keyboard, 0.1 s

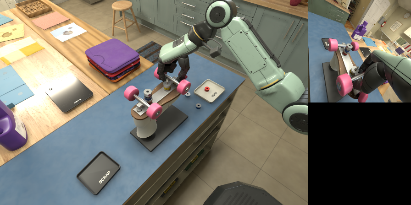R 50 468 506, 0 100 0, -99 0 11, 15, tips 19 32 149, 20 80 150, 8 52 90, -13 48 80. Camera 704, -2 76 64, 100 3 0

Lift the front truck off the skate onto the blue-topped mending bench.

> x1 index 1 -2 0
